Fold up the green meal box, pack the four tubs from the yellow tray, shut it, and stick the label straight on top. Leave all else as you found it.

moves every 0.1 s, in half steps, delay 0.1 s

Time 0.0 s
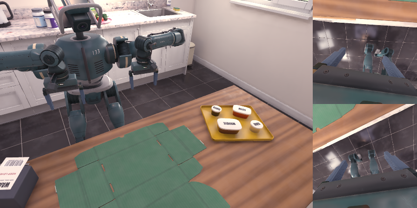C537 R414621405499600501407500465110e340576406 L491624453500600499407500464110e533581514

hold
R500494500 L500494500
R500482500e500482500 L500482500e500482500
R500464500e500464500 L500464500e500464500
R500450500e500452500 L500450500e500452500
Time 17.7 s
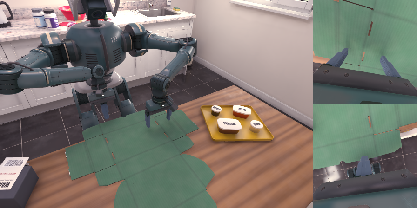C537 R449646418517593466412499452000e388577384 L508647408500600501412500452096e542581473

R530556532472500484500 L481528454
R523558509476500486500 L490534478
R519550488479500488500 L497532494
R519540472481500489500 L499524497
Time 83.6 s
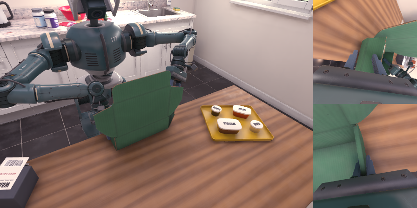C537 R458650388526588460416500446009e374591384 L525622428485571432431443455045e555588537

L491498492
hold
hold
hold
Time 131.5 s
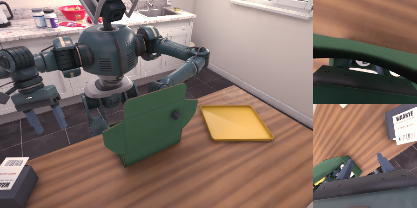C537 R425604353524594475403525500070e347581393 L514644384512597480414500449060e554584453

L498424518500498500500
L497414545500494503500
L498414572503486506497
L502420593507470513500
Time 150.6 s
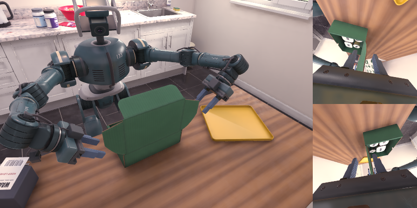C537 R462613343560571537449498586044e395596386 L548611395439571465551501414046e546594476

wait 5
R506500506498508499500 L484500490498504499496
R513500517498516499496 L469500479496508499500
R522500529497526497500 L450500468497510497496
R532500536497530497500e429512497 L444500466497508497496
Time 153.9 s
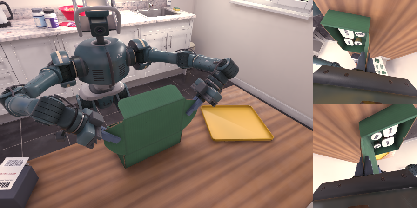C537 R474613353568570521469501595002e382599385 L535611387438571467546498411003e542594471

L496502505502470501500
R501500498500502500500 L496502507502460501500
R500500500500508500500 L493504508502452501500
R499500502500518500500 L490504509501450503500
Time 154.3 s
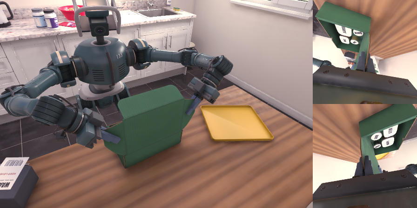C537 R474613353568570521469501595003e381600385 L535611387445571455562498421003e550596481

R498500506500532500500 L490504509501448503500e526488561
R499500508500544500500 L491506508502448501500e516478552
R499500508500550500500 L489506507502448501500
R501500509500554500500 L490506505504448501500
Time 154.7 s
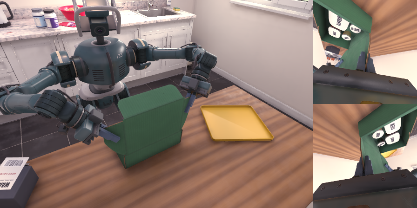C537 R474613354571570507489501599003e374600386 L533611389465569437586497449003e556594495

R501500509502554501500 L488506504504448501500
R502500511502556501500 L489506502504448501500
R503500509502556501500 L489508502504448501500
R505502510502554501500 L489508501504448501500
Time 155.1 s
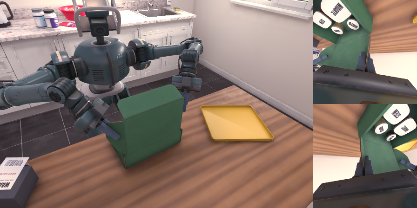C537 R474613356569569479528501596003e367596388 L531611390490569428599498484003e556588500

R507502511502554501500 L490508499504448501500
R508502509504554501500 L488508498502448501500
R509500510504554501500 L489506496502448501500
R509502510502554501500e556464502 L489508496502450501500e465464454
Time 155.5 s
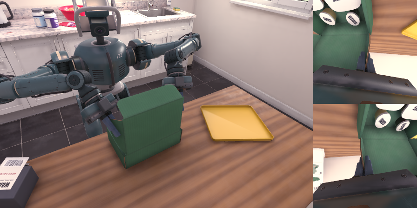C537 R475613358557569454562501578003e371590388 L529611390516568429598499521003e552581496

R506504513499548497500e550472502 L487510502496456499500
R503508516492540491500e537482502 L485514508487464494500
R494516523480526485500 L481522519477478488500
R488524530470514482500 L480530527468490481500
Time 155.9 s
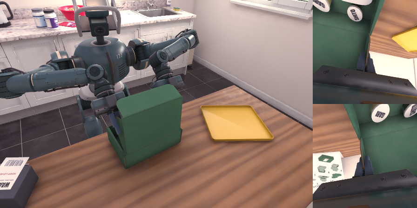C537 R476614360540565435585500552003e380585388 L527611390539564434586500552003e546575489

R484532535465506480500 L478540533465498480500
R484538535465502480500 L478544533465500480500
R486536529472500484500 L483542526473502485500
R491528520480498489500 L488532517482502492500
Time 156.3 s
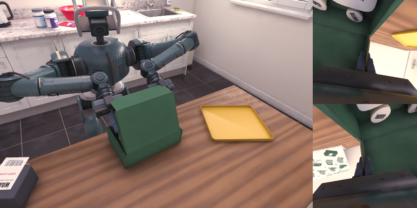C537 R472618367544539419589497546003e378589387 L523616397551538423583502555003e548578489

R499516510 L494520506
L497512501
R504504501 L498508499501502503500
hold
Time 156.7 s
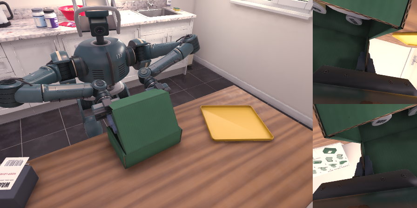C537 R471621370546528416588496547003e378593386 L521619399552529419584503555003e548581488

hold
R504504501501500503500 L500506500502500501519
hold
hold
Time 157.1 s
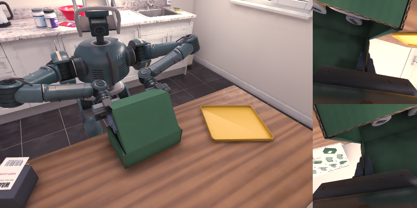C537 R471621370546528416588495547003e378593386 L521619399552528419584503555003e549581488

L501506498
hold
hold
L501500498
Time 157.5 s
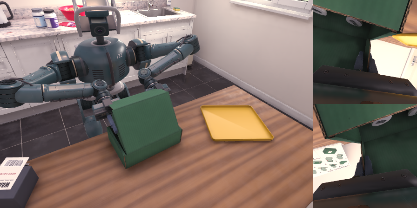C537 R471621370546528416588496547003e378593386 L521620399551529419584503554016e549582488

hold
L500500500
L495504509502500501500
L487510521504500501500e497492501
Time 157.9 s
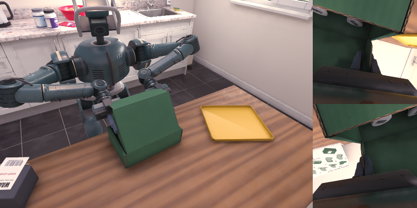C537 R471621370546528416588496547003e378593386 L521620399552529419584503555022e549582487

L474518540511500506500e497490503
L467524554518500510500e500490506
L477526562523500514500e508494522
L495524564523502514503e516498541
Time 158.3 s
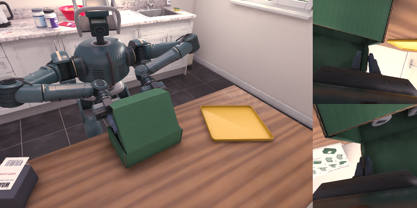C537 R471621370546528416588496547003e378593386 L515624408549539422584502554022e548580488

L523514556520504509500e530504569
L548498546518510504513e533508596
L554480529525522496500
L546460513530536491519
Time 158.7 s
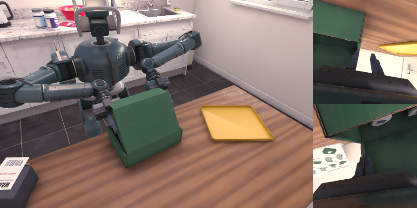C537 R471621370546528416588496547003e378593386 L521626419543552426587499550037e553581502

L537446502538548487500
L530440498541554486522
L527436494543558485500
L523438495544560483520
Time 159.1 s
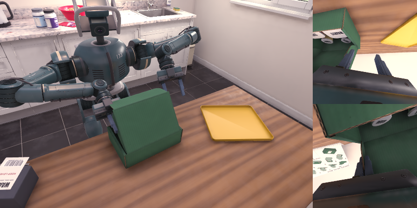C537 R471621370546529416588496547003e378593386 L529615419525568431597481516066e556580519

L508446496544560481500
L491456497545562479517
L474466495546562475500e470456437
L464474494547562474514e463452428
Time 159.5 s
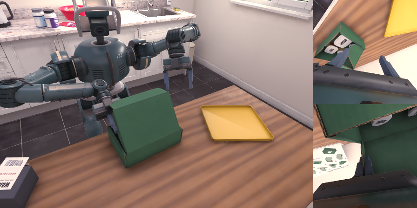C537 R471621370546528416588496547003e378593386 L530604419509585449590471467094e553575515

L456476494545562473500e457456422
L453478490542558476507e453462421
L442482478534548480500
L429488466524534485500
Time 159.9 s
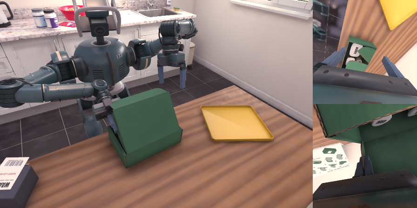C537 R471621370546528416588496547003e378593386 L520599417509596474562474426109e545566500

L415496452513518492500
L410500447505506497500
L425502454
L450502468498500499500
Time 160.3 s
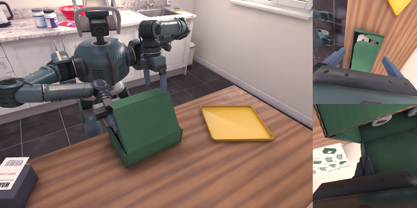C537 R471621370546528416588496547003e378593386 L503598407511598481551478417109e532561483

L476502483
hold
hold
hold
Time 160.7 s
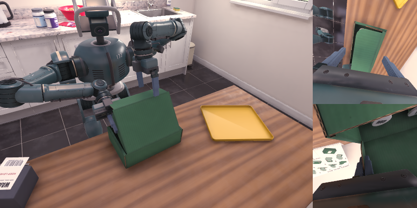C537 R471621370546528416588496547003e378593386 L498598404512597481551477417109e527561478

hold
L502508501
L504518499e503500503
L505532497
L504540499
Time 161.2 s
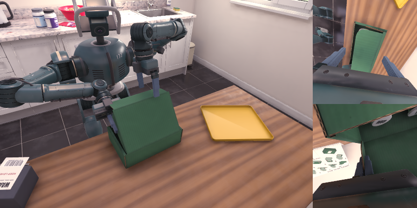C537 R471621370546528416588496547003e378593386 L498600404512597481551477417109e528561478

L504542501
L501538503
L499526502
R501504498501500503519 L499516502
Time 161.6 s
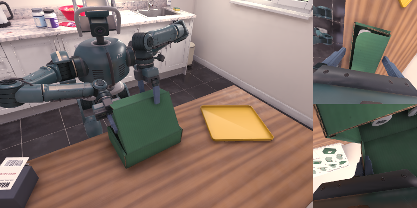C537 R471621370546528416588496547003e378593386 L499608404512597481551477417109e530563478

hold
R501502498
hold
hold
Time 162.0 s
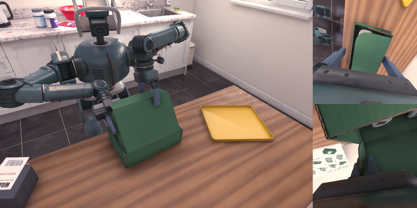C537 R471622370546529416588496547020e378593386 L499609404512597480551477417110e531564479

hold
R500500500
R495506509
R487512521503498503500e495492503
R476520539510496508500 L500502500
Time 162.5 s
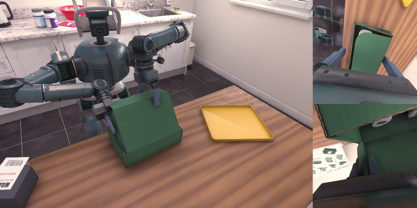C537 R471622370546529416588496547022e378593386 L499609404512597480551477417110e531564479

R468526550517496512500
R459528547521496513500
R449524531523498514500
R439514500516496514500
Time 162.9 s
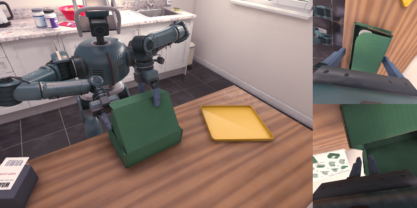C537 R464627379546541421587498550022e374592387 L499609404512597480551477417110e531564478

R433502473506492515500
R438484454492482523500e393502536
R447472444482470534500e403500543 L499502502502500501500
R457462439475460544500e415498545 L495508509504500501500
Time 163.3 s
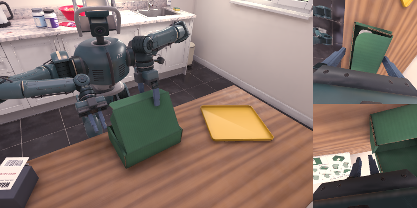C537 R452627376545550426583506555022e356593392 L499610404512597480551477417110e531564478

R462458437473454550503 L490516518507500504500
R466454438472454552500 L484528528511500506500
R469458443473456548500 L480536533514500509500
R476468458479466537500 L483534530514500509500
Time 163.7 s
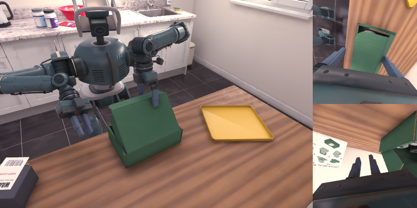C537 R443619363550554432555541573025e341593400 L497612407510598484551481416110e532565479

R484478471485476525500 L489526521511500506500
R492490487491488514500 L494514513
hold
hold
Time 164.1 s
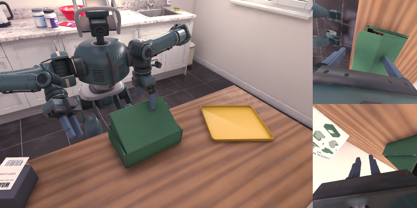C537 R440614357552556435532557575025e338593403 L494618412506599491552489415110e533567478

R502500501 L499500502
hold
L501500498
L501500496500500500496
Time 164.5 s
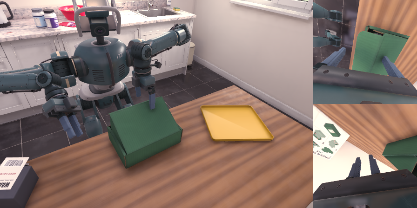C537 R440614357551556435532558575025e338593403 L494618412506599491552489415110e533567478

L504502493498500499500
L506502489498500499488
L509500486496500499500
L506500487497500497484
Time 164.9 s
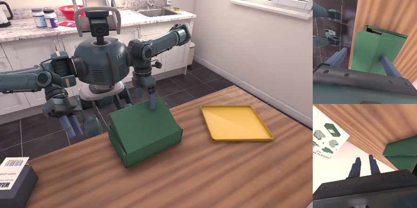C537 R440614357551556435532558575025e338593403 L495618410506599489552488415097e533567478

L508500488495500496500
L508502488495500496483
L508504490489500494500
L505506491484500490489
